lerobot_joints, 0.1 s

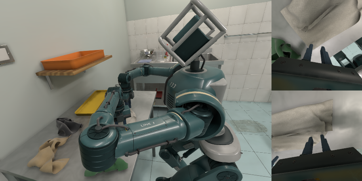R joints 88 27 -82 108 91 -97 84, 402 -59 874, 0 1 -100, -5 -100 -1, 26. L joints 102 43 -96 120 99 -87 20, 374 140 875, 0 0 -100, -84 -55 0, 27. Torso joints 271. Base. Camera 121 606 1330, 28 -86 -42, -96 -26 -10
{"right_j1.pos": 88.4, "right_j2.pos": 27.0, "right_j3.pos": -81.5, "right_j4.pos": 108.0, "right_j5.pos": 91.0, "right_j6.pos": -97.1, "right_j7.pos": 83.7, "right_grip.pos": 24, "left_j1.pos": 102.3, "left_j2.pos": 43.3, "left_j3.pos": -96.4, "left_j4.pos": 120.3, "left_j5.pos": 98.8, "left_j6.pos": -87.2, "left_j7.pos": 19.5, "left_grip.pos": 25, "t1.pos": 270.7, "forward.pos": 0.0, "left.pos": 0.0, "turn_left.pos": 0.0}

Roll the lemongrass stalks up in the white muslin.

{"right_j1.pos": 87.8, "right_j2.pos": 27.3, "right_j3.pos": -81.9, "right_j4.pos": 108.7, "right_j5.pos": 90.3, "right_j6.pos": -96.6, "right_j7.pos": 84.4, "right_grip.pos": 24, "left_j1.pos": 102.6, "left_j2.pos": 43.5, "left_j3.pos": -97.1, "left_j4.pos": 120.7, "left_j5.pos": 98.7, "left_j6.pos": -86.7, "left_j7.pos": 28.3, "left_grip.pos": 25, "t1.pos": 270.6, "forward.pos": 0.1, "left.pos": 0.1, "turn_left.pos": 0.0}
